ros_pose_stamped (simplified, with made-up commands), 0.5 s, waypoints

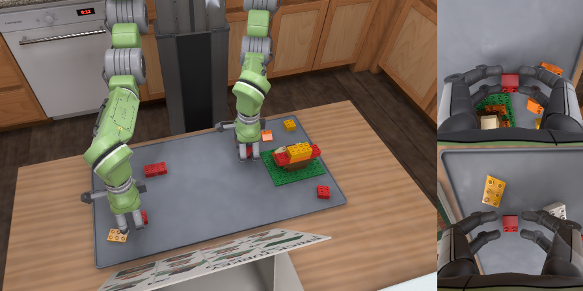R 593 -267 36, 0 0 -100, -100 -8 0, 34, tips 18 -25 131, 18 25 131, -18 25 131, -18 -25 131. L 432 75 18, 0 0 -100, -100 8 0, 22, tips 18 19 130, 18 -19 129, -18 -21 130, -18 21 130. Base. Camera 1042 -136 806, -63 13 -76, 20 98 0
right_pose: {position: {x: 0.5932, y: -0.2675, z: 0.0362}, orientation: {x: 0.735, y: -0.678, z: 0.000, w: 0.002}}
right_gripper: {position: 0.0341}
right_thumb: {thumb_x: 0.0183, thumb_y: -0.0252, thumb_z: 0.1305}
right_index: {index_x: 0.0184, index_y: 0.0249, index_z: 0.1306}
right_middle: {middle_x: -0.0184, middle_y: 0.0247, middle_z: 0.1307}
right_ring: {ring_x: -0.0184, ring_y: -0.0248, ring_z: 0.1305}
left_pose: {position: {x: 0.4322, y: 0.0750, z: 0.0178}, orientation: {x: 0.678, y: -0.735, z: -0.001, w: 0.001}}
left_gripper: {position: 0.0218}
left_thumb: {thumb_x: 0.0185, thumb_y: 0.0193, thumb_z: 0.1297}
left_index: {index_x: 0.0184, index_y: -0.0185, index_z: 0.1293}
left_middle: {middle_x: -0.0184, middle_y: -0.0207, middle_z: 0.1301}
left_ring: {ring_x: -0.0184, ring_y: 0.0207, ring_z: 0.1303}
base: {forward: 0.0000, left: 0.0000, turn_left: 0.000}

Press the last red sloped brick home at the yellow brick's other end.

right_pose: {position: {x: 0.5930, y: -0.2682, z: 0.0357}, orientation: {x: 0.738, y: -0.674, z: 0.000, w: 0.000}}
right_gripper: {position: 0.0337}
right_thumb: {thumb_x: 0.0183, thumb_y: -0.0239, thumb_z: 0.1293}
right_index: {index_x: 0.0184, index_y: 0.0247, index_z: 0.1307}
right_middle: {middle_x: -0.0184, middle_y: 0.0249, middle_z: 0.1308}
right_ring: {ring_x: -0.0184, ring_y: -0.0251, ring_z: 0.1306}
left_pose: {position: {x: 0.4330, y: 0.0748, z: 0.0308}, orientation: {x: 0.676, y: -0.737, z: 0.000, w: 0.001}}
left_gripper: {position: 0.0177}
left_thumb: {thumb_x: 0.0185, thumb_y: 0.0184, thumb_z: 0.1296}
left_index: {index_x: 0.0184, index_y: -0.0163, index_z: 0.1284}
left_middle: {middle_x: -0.0184, middle_y: -0.0152, middle_z: 0.1281}
left_ring: {ring_x: -0.0184, ring_y: 0.0153, ring_z: 0.1283}
base: {forward: -0.0002, left: -0.0001, turn_left: 0.000}
